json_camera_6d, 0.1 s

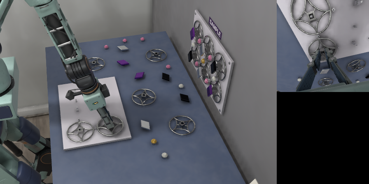R -111 108 1319, 28 67 69, -23 -65 72, 17. Base. Camera 1010, -1 -74 -67
{"arm": {"position": [-0.111, 0.108, 1.319], "rotation": [-0.931, 0.364, 0.031, -0.230, -0.649, 0.725], "gripper": 0.017}, "base": [0.000, 0.000, 0.000]}

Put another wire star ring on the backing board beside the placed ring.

{"arm": {"position": [-0.111, 0.111, 1.322], "rotation": [-0.931, 0.364, 0.031, -0.230, -0.650, 0.724], "gripper": 0.013}, "base": [0.000, 0.000, 0.000]}
